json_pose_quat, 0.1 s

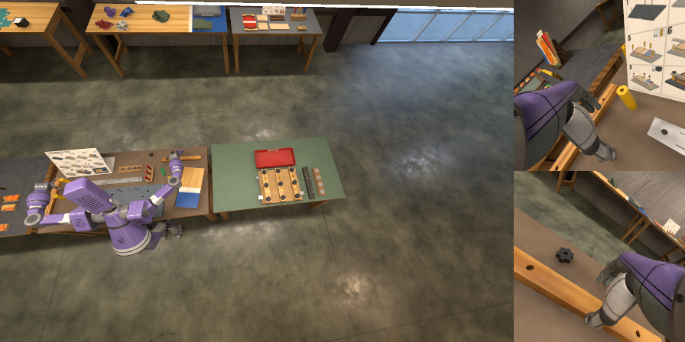R 676 -370 67, 0 0 -100, 100 -2 0, 61, tips 15 10 125, 21 86 126, 4 87 125, -12 87 122. L 409 668 147, 0 -1 -100, -50 -86 1, 74, tips 15 -3 125, 21 -91 125, 4 -94 125, -12 -92 121. Base. Camera -277 -952 1795, 38 -11 -92, -13 -99 7
{"right": {"position": [0.676, -0.370, 0.067], "rotation": [0.001, -0.716, -0.699, 0.002], "gripper": 0.061, "thumb": [0.015, 0.010, 0.125], "index": [0.021, 0.086, 0.126], "middle": [0.004, 0.087, 0.125], "ring": [-0.012, 0.087, 0.122]}, "left": {"position": [0.409, 0.668, 0.147], "rotation": [0.003, 0.966, -0.260, -0.001], "gripper": 0.074, "thumb": [0.015, -0.003, 0.125], "index": [0.021, -0.091, 0.125], "middle": [0.004, -0.094, 0.125], "ring": [-0.012, -0.092, 0.121]}, "base": [0.000, 0.000, 0.000]}

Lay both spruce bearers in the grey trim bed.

{"right": {"position": [0.676, -0.370, 0.068], "rotation": [0.000, -0.716, -0.698, 0.000], "gripper": 0.060, "thumb": [0.015, 0.007, 0.125], "index": [0.021, 0.087, 0.126], "middle": [0.004, 0.086, 0.125]}, "left": {"position": [0.387, 0.730, 0.137], "rotation": [-0.003, 0.989, -0.149, -0.001], "gripper": 0.069, "thumb": [0.015, -0.005, 0.124], "index": [0.021, -0.087, 0.125], "middle": [0.004, -0.089, 0.125], "ring": [-0.012, -0.088, 0.121]}}
